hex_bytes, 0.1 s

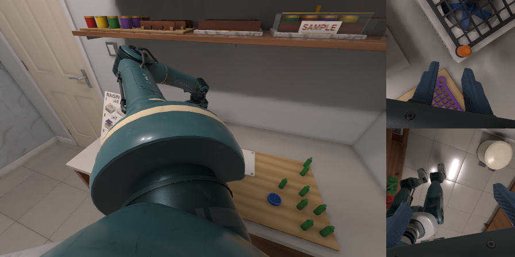R 317 111 -326, 0 100 0, 22 0 -98, 110. L 0 444 668, -14 94 31, 90 -1 44, 32. Base. Head 77 38. Camera 589, 0 62 79, 100 0 0

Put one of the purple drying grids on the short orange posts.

8008008008008008000006DB82E80C800800800B57800800800800800
